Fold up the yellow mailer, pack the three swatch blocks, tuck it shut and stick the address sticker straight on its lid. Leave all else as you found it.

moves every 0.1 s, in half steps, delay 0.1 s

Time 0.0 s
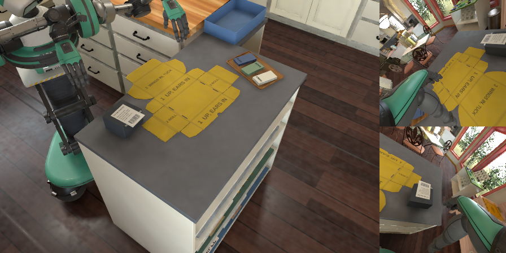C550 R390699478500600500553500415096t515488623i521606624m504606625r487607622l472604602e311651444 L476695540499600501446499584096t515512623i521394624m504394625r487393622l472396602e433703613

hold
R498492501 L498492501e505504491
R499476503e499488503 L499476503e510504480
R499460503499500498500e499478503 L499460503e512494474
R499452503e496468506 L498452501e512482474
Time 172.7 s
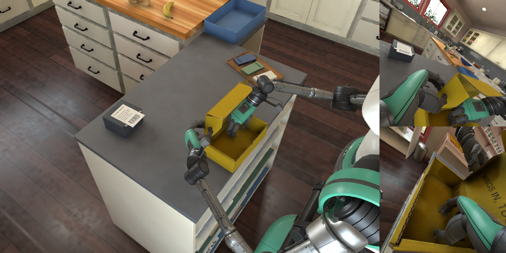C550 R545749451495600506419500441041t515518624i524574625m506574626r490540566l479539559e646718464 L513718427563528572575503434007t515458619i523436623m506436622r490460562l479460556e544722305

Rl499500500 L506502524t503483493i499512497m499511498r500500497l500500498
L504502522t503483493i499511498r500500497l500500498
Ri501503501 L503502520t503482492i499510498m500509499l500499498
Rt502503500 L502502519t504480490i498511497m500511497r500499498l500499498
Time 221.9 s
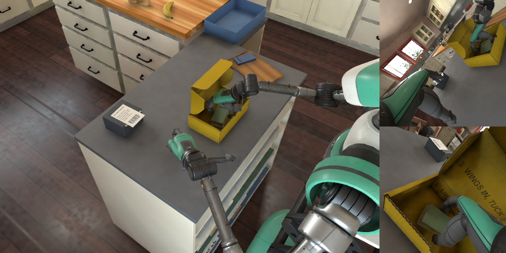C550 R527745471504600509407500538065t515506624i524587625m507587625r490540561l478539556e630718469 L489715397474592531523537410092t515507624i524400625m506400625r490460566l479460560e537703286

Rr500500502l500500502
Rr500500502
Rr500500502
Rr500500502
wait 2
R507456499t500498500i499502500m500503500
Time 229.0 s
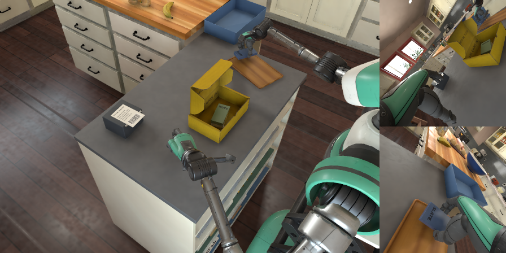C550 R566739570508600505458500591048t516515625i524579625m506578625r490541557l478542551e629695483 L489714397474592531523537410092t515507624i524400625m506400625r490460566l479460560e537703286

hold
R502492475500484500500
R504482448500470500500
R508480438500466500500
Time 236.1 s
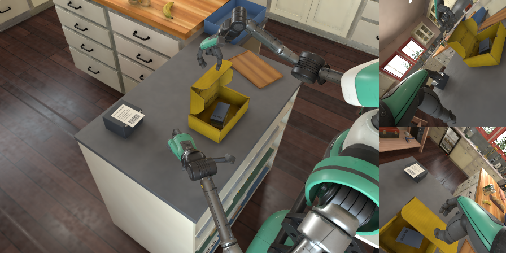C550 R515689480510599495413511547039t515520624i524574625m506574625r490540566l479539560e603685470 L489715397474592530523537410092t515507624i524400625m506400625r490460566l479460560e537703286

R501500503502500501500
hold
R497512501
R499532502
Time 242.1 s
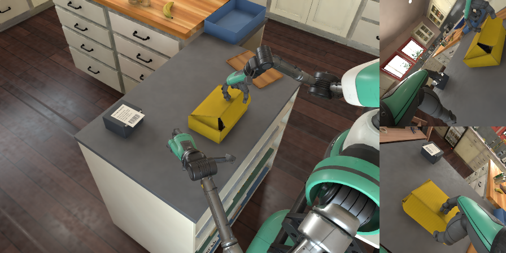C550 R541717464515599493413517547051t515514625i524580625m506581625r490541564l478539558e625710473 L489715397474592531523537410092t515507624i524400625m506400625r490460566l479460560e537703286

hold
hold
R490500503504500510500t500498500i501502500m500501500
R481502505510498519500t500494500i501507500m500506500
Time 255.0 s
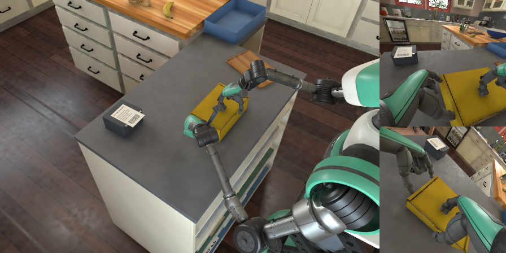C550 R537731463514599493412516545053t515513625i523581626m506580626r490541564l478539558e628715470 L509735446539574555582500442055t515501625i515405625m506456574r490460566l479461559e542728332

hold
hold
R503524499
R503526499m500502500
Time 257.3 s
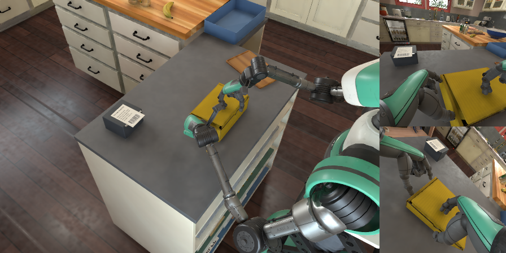C550 R538727463515599493412517545053t515513625i524581625m506580625r490541564l478539558e626714471 L509735446539574555582500442055t515501625i515405625m506456574r490460566l479461559e542728332

R495506502t500512500i500488500m500488500r500500502
R495506502t500501500i500499500m500499500
R495506502t501509499i499495499m500496499r500500499l500500499
R495506502499500497500t502521494i499489497m500490496r500500497l500500497
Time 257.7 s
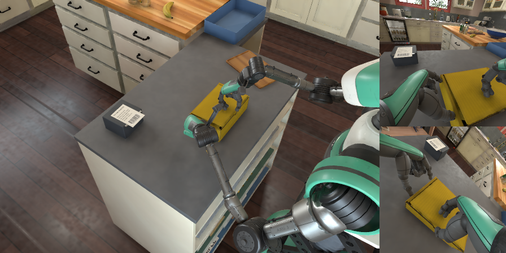C550 R537728463516598492413518545032t515523624i524570625m506570625r490540566l479539560e625714470 L509735446539574555582500442055t515501625i515405625m506456574r490460566l479461559e542728332

R495506502t503533488i498483495m499483494
R493506501t503529488i498484496m499485495r500500497l501501497
R493504501t501513495i499492498m500492498r500500497l501501498
R495504502t498481508i502507503m501508505r500500503l500499503
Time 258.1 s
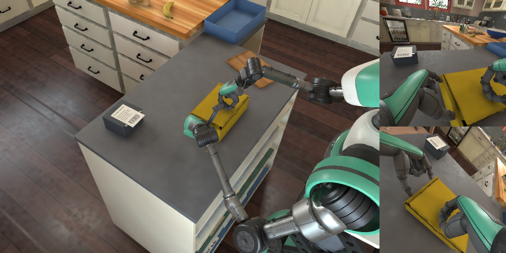C550 R535730464518598491413520545000t517549616i522557622m506555620r490540563l479540556e624713470 L509735446539574555582500442055t515501625i515405625m506456574r490460566l479461559e542728332

R497504501502500505500t498483507m501508505l500499504
R500504500507500514500t498485506i501505503
R500504500510500517500i501503502
R502504501510500519500t500502501i500501501m500498501
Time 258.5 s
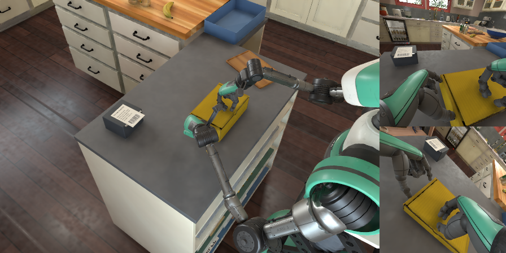C550 R534731464513599494412514545013t515534624i523562625m507562625r490540565l479539559e626715470 L509735446539574555582500442055t515501625i515405625m506456574r490460566l479461559e542728332

R504506500508500516500t500504500i500496500m500496500
R508506501507500514500t501505499i500498500m500499500
R510508502507500514500t502515495i499492497m499494497r500500498l500500498e534506507
R510508502506500513500t502519493i498490496m499492496r500500497
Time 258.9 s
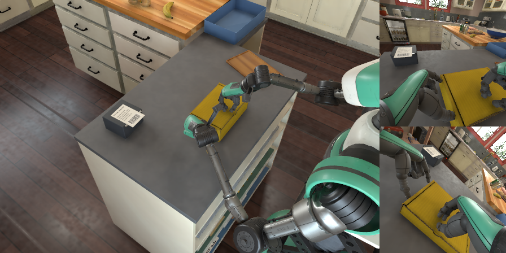C550 R535731464500600501411500546009t515536624i524560626m507559625r490540566l479539559e632717470 L509735446539574555582500442055t515501625i515405625m506456574r490460566l479461559e542728332

R506506500503500508500t502519492i498490496m499491496l501500497
R503508499t501513494r500500497
R500510500t502511495i499493498r500500497l501501497
R500512500500500500500t499490504i501504502m501505503r500500504l500500503
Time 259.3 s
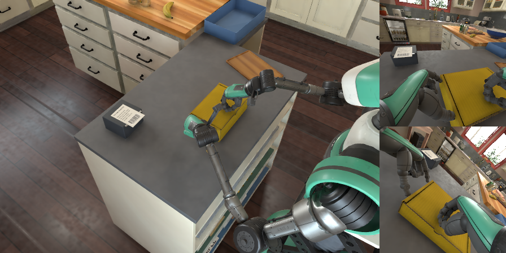C550 R536733465494600504411493546000t516548620i523555624m505553622r491540562l479539556e637718471 L509735446539574555582500442055t515501625i515405625m506456574r490460566l479461559e542728332

R500514500t500498501i500501500m501501501r499500503l500500503
R500518500t500491503i501503502m501504502l500499502
R500520500t499489503i501504502m500503502r500500502l500500501
Rt499487504i502504503l500500501
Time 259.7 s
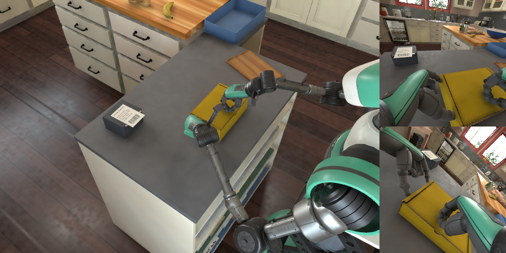C550 R536733465493600504411492546000t515545621i523555624m506555623r490540564l479539558e638719471 L509735446539574555582500442055t515501625i515405625m506456574r490460566l479461559e542728332

Rt499486504i502505503m500504503
Rt499485504i502507502
Rt499485504i502508502
R501530498t499484504i502508502m501504502
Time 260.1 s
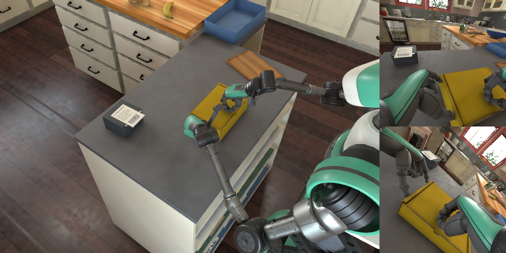C550 R536733465492600504411491546000t515542623i523554625m506556625r490540566l479539559e638719471 L509735446539574555582500442055t515501625i515405625m506456574r490460566l479461559e542728332

R501536498t499483504
R503544499t500482504i501506502m501505502
R503550499t500481504
R501552498t500480504i501506502
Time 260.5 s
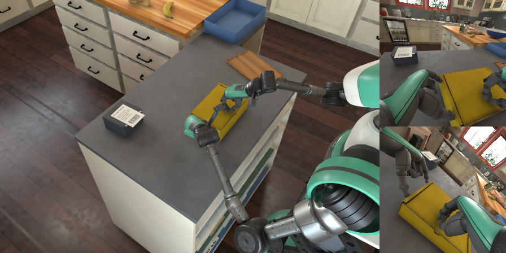C550 R535733465491600505412490546000t515542623i524557625m506556625r490540566l479539559e638719471 L510734446538574555582500442055t515501625i515405625m506456574r490460566l479461559e542728332

Rt500479504m500505502
Rt500478505
Rt500477505i502507502
R502548501t500476505
R502528501t501474505
R500506500t501473504
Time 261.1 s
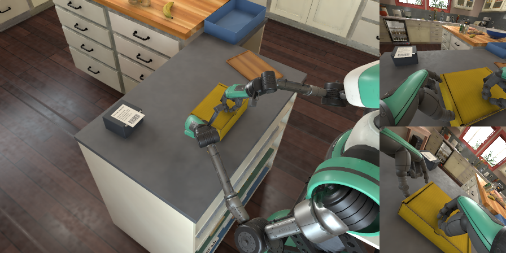C550 R535733465491599505412490546000t515542623i524557626m506557625r490540566l479539559e638719471 L510735446538574555582500442055t515501625i515405625m506456574r490460566l479461559e542728332

R501498498t500473504i501506501
R503496499t500481502i499498499m500498500
R503490499t499491501i498495499m500497499
R502486501t499500500i499495499m500497499
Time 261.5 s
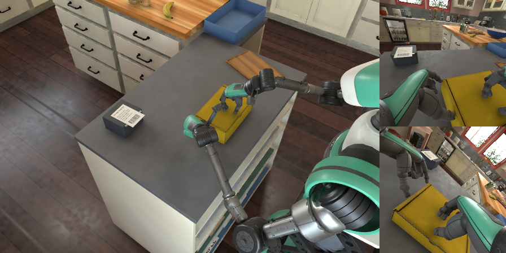C550 R535732465494600504411493546028t515518627i525563627m506561627r490540566l479539559e637718471 L509735446539574555582500442055t515501625i515405625m506456574r490460566l479461559e542728332

R500490500t500515498m500498499
Rt500519497
Rt500516497
hold
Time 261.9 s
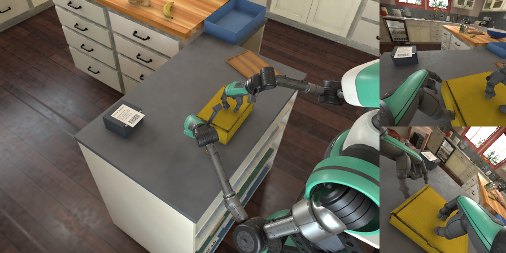C550 R536730465494600504411493546015t515528626i524558626m506558626r490540566l479539559e636718471 L509735446539574555582500442055t515501625i515405625m506456574r490460566l479461559e542728332

hold
Rt500502500
R497488501t500498500i500503499m500503499 L499490491504502502500t500496500i500506501
R491466505 L499468476511506505500
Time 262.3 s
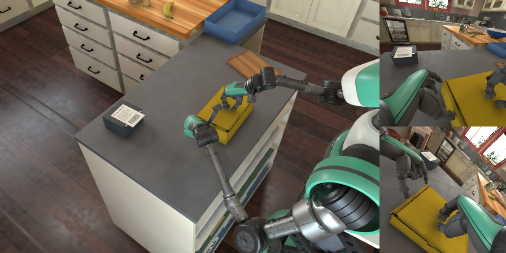C550 R536730465494600504411493546007t515536624i524558626m506557626r490540566l479539559e636718471 L509735446539574555582500442055t515501625i515405625m506456574r490460566l479461559e542728332

R488452508i500502500m500502500 L504462469519508506500i500504500
R484448508 L516470476525510508500t500498500i500502500
R480450513t500498500i500502500m500502500 L523482481529510509500t501486500i501513500m500500498r500500498l500500499
R475450520m500502500 L526486485531510508500t500499500i500502500m500501500r499500500l500500501
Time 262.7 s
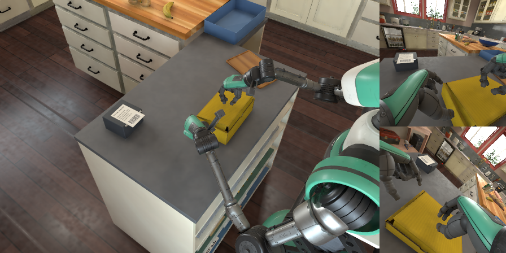C550 R533721466494600504411493546012t515533624i524560625m506560625r490540566l479539559e631714472 L510728441539569562578511438048t515497625i515411626m506456574r490460566l479461559e544729324

R476446523t500495500i500505500m500505500 L524486484531510508500t501488499i501511499m500500499r500500499l500500499
R479434524t500490500i500510500m500510500 L524484484530512510500t500506500i500493500m500500501r500500501l500500501
R499426519t500485500i500514500m500514500 L524484484529512509500
R526422506499500497500t500483500i500517500m500517500 L526486485529512508500i499491500
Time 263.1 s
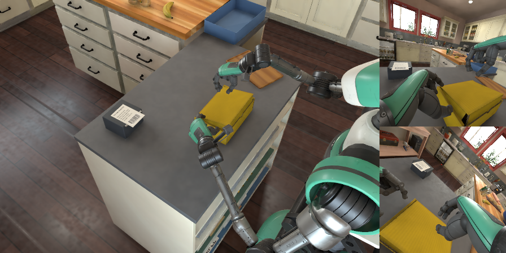C550 R528708471494600504411493546023t515528624i524566625m506566625r490540566l479539559e623708474 L516724438540556573571531437035t515488625i516420626m506456573r490460565l478461559e549731315

R547426495498498495500t500482500i500517500m500517500e499468519 L526486485531510508500
R558432489498498495500t500487500i500513500m500513500e508468523 L525486486530510510500
R564436487498498495500e520456532 L519488490523508507500
R564438485496498494500e531440541 L509494495
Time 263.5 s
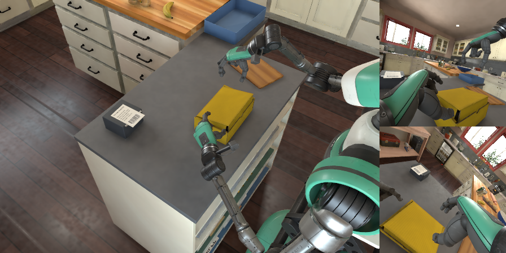C550 R537692471497600502411496545065t515507624i524587625m507587625r490540566l479539559e621701477 L521720435542541581564549441047t515496625i515411626m506456574r490460566l478461560e554733310

R549452490496500494500e528444533 L503498499
R526478495e513472516 L502500501500502500500
hold
hold
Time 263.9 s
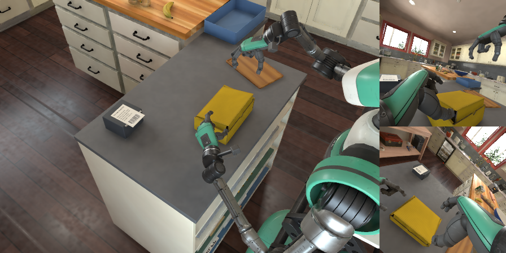C550 R547682468499600500411499545070t515504624i524589625m507589625r490540566l479539559e627691484 L523719435543538582562553442047t515496625i515411626m506456574r490460566l478461560e556734311

hold
R500500500
L504504500i500501500
L519518508495500491500t500497500i500504500
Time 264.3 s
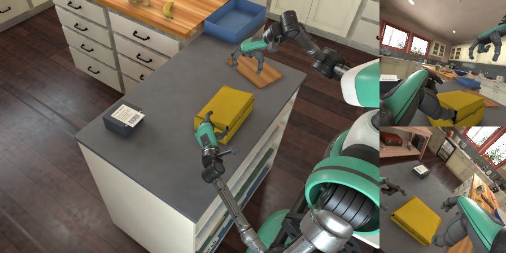C550 R547683468500600500411500545070t515504624i524589625m507589625r490540566l479539559e626691484 L522719435544538582562553442047t515496625i515411626m506456574r490460566l478461560e556734311

L534532518488500482500
L534532527488500482500
L530522532492500488500t500501500i500499500e495500513
L522512535496500494500t500493500i501508500m500500499r500500499l501500499
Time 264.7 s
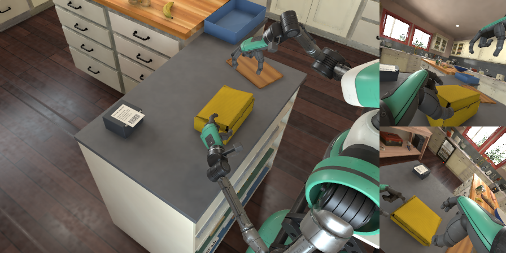C550 R547683468500600500411500545070t515504624i524589625m507589625r490540566l479539559e626691484 L528725438547539579567543439043t515493625i515415626m506456574r490460566l478461560e556734311

L514506534t500500499i500500499m500500501r500500501
L500502526t500496500i500505500m499500500r500499500
L490496515t500502500i500496500m500500501r500500501
L486478507i500497500
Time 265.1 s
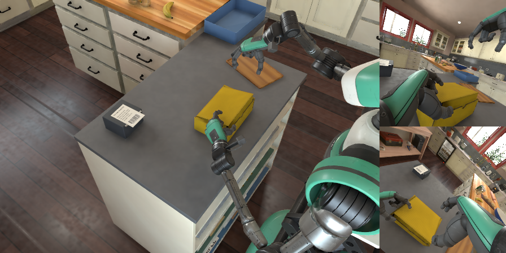C550 R547683468500600500411500545070t515504624i524589625m507589625r490540566l479539559e626691484 L531727445549539578568540438039t515491624i515418625m506457574r490460566l479461559e555735316

L489458506l500500501
L491448507
L491448507
L491454505
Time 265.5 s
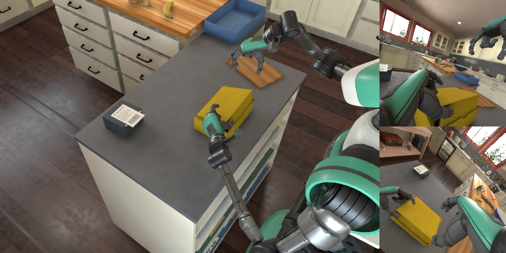C550 R547683468500600500411500545070t515504624i524589625m507589625r490540566l479539559e626691484 L529719447548539578568540438041t515492625i515415625m506456575r490460567l479461560e552734319

L493458501
L500460489
L503466476
L489490457
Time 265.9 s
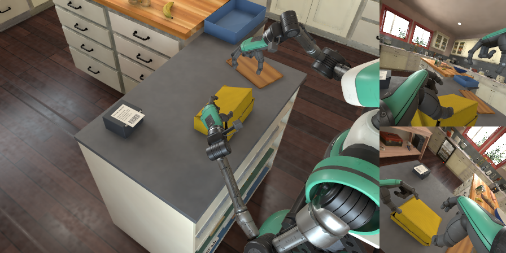C550 R547683468500600500411500545070t515504624i524589625m507589625r490540566l479539559e626691484 L527710447548539578568540438041t515492625i515415625m506456575r490460567l479461560e549732321

L472516446501500503500t500502500i500498500
L475544460507500509500
L489560480511500515500i500498500
L498544495508500512500
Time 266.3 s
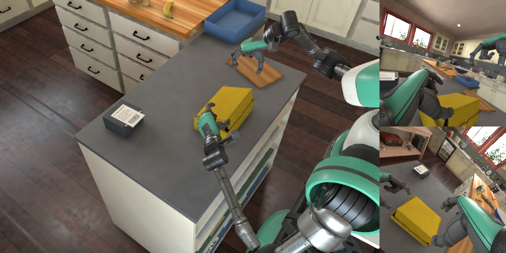C550 R547683468500600500411500545070t515504624i524589625m507589625r490540566l479539559e626691484 L524713437547539579566544439043t516493625i515413625m506456575r490460567l479461560e550731312

L500516500
hold
hold
L520518515493500491500t500499500i500502500
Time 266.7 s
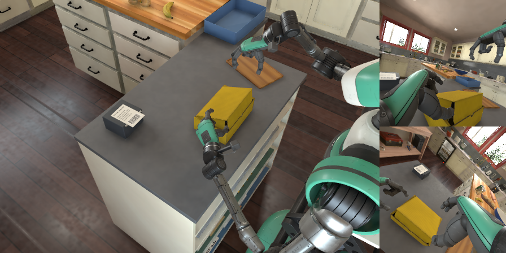C550 R547683468500600500411500545070t515504624i524589625m507589625r490540566l479539559e626691484 L523718437545538581564549441044t515494625i515412625m506456575r490460567l479461560e553733311

L539534531488502482500t500497500i500505500m500500499r500500499l500500499
L537528543493502486500t500486499i501515499m500500497r500500497l500500498
L523512544t500501500i500501500m499500500r500500499l500500499
L504506534t500503500i500495500m500500501r500500501l500500501
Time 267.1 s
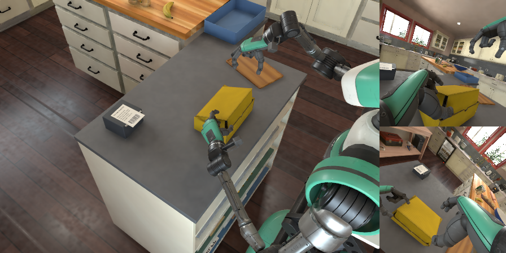C550 R547683468500600500411500545070t515504624i524589625m507589625r490540566l479539559e626691484 L529723442549538578567540438036t515489625i515419625m506456573r490460565l479461559e554733314

L485502520
L483484510
L488466508
L491456505
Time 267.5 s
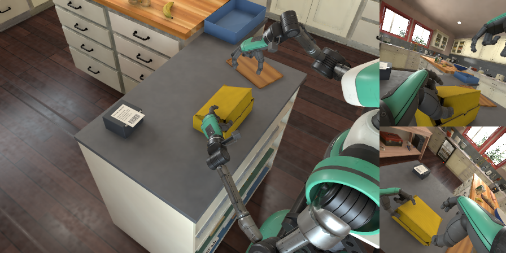C550 R547683468500600500411500545070t515504624i524589625m507589625r490540566l479539559e626691484 L528723448549538578567540438042t516492625i515415625m506456574r490460566l479461560e552734320

L495454502
L506464491
L512472477
L501484455
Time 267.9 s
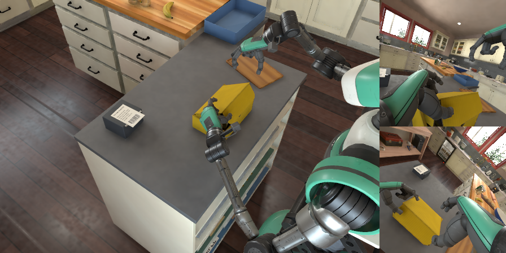C550 R547683468500600500411500545070t515504624i524589625m507589625r490540566l479539559e626691484 L527714448549539578567540438042t516492625i515415625m506456574r490460566l479461560e549732321

L485498442499500502500t500502500i500498500
L475522455505500509500
L473538476511500515500
L481530492509500510500
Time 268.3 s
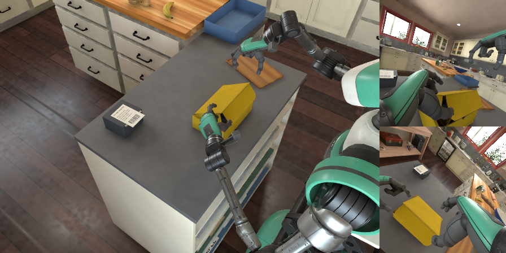C550 R547683468500600500411500545070t515504624i524589625m507589625r490540566l479539559e626691484 L525714438548539579566543439044t516494625i515413625m506456574r490460566l479461560e550731312

L494512500503500503500
hold
hold
L506512513507504509500t499499499i499504500
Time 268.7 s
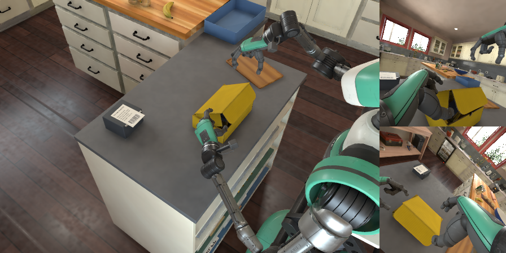C550 R547683468500600500411500545070t515504624i524589625m507589625r490540566l479539559e626691484 L522718437546538580564548441045t516494625i515413625m506456574r490460566l479461560e552732311

L512524529514508519500t499496499i499505500
L524518542508506512500t500496500i500504500
L530506542498502499500t500495500i501505500r500500499
L522498526488500487500t501484499i502516498m500500498r500500498l500500498
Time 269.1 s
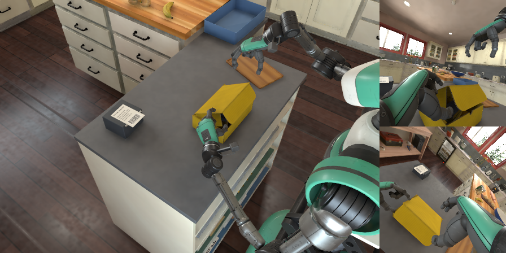C550 R547683468500600500411500545070t515504624i524589625m507589625r490540566l479539559e626691484 L525721442546537581558557441039t515491624i515417625m506456574r490460566l479461560e556735318

L510494506482500475500t500499500i500499500m499500500r500500499l501500500
L503494497479500472500m500500501r500500501
L504492495479500472500t500505501i499492501m500500501r500500501l500500501
L503490497479500472500t500508500i500494500
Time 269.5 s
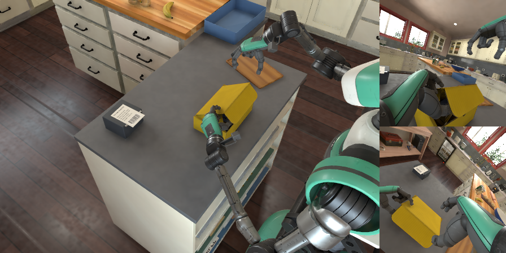C550 R547683468500600500411500545070t515504624i524589625m507589625r490540566l479539559e626691484 L529721445552539576565540435032t515486624i515420625m506456574r490460566l479461559e550732317

L503490497478500469500i500496500
L501488498478498469500
L501488498477498471500
L503488499479500472500i500499500
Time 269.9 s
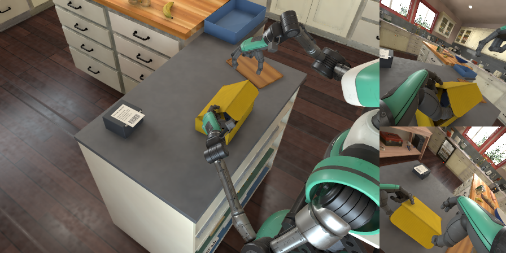C550 R547683468500600500411500545070t515504624i524589625m507589625r490540566l479539559e626691484 L529719445560539570571514431042t514493624i515414625m506456574r490460566l478461560e546730318

L502488501480502470500
L499488502478500469500
L499488502477500471500t502499500
L497490501477500471500
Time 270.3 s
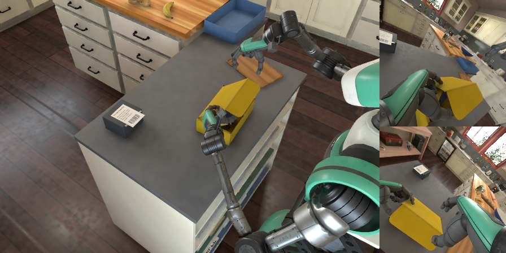C550 R547683468500600500411500545070t515504624i524589625m507589625r490540566l479539559e626691484 L530716444568535564571487431045t513494624i516412625m506456574r490460566l478461560e542727322

L497490503477502471500t503498501
L497490503477502471500i498503500
L497492503479500472500t503497501
L497496503486500481500t503489500i499510500m500500499r500500499l500500499
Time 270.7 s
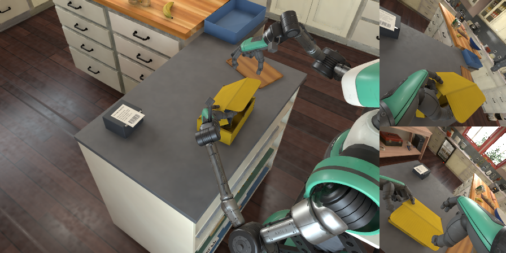C550 R547683468500600500411500545070t515504624i524589625m507589625r490540566l479539559e626691484 L529714445575530558566461435047t513495624i517411625m506456574r490460566l478461560e537724327

Lt504478499i500521499m500500497r500500497l501500497
Lt504466495i501532495
Lt504474495m500500497r500500497l501499497
Lt503483496i500516496m500500497r500500497l501500497
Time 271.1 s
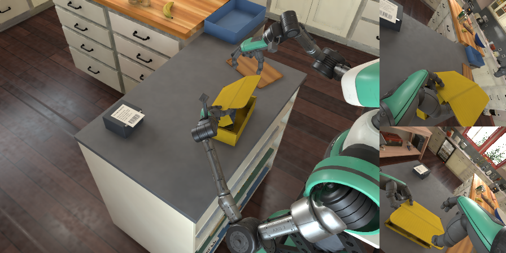C550 R547683468500600500411500545070t515504624i524589625m507589625r490540566l479539559e626691484 L529713445578528557562453438021t514478624i517428625m506456572r490460564l479461557e536722329

Lt503491499i499507499m500500497r500500497l500500498
Lt504496500i499503500m500500497r500500497l500500498
Lt504498501i498500501m500500497r500500497l500500498
R506504511497500501500t500496500i500503500m500504500e517500507 L500502500t504499501i498499501m500500497r500499498l500499498
